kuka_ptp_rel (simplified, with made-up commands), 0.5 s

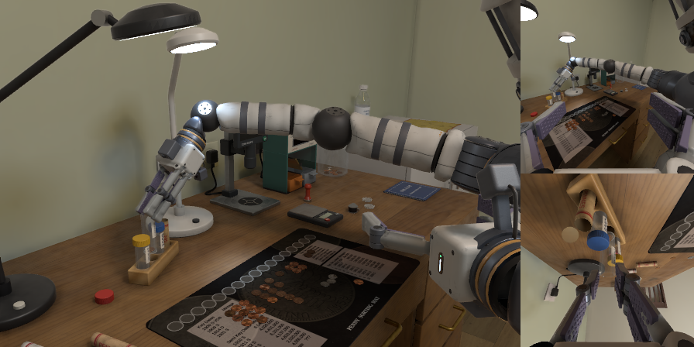R joints 129 42 66 28 146 66 120, 660 -396 138, 57 43 -70, -60 80 0, 25. L joints 143 67 68 115 7 -51 94, 355 75 278, -12 -99 -7, -99 12 2, 120. Torso joints 360. Camera 641 505 474, -21 -93 -29, -97 22 0

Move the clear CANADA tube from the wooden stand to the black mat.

R: PTP_REL {A1 8.54, A2 13.81, A3 -1.53, A4 30.69, A5 -10.96, A6 -10.34, A7 13.70}
R: GRIP(19.5)
L: PTP_REL {A1 0.13, A2 0.05, A3 0.05, A4 0.01, A5 -0.02, A6 -0.03, A7 0.11}
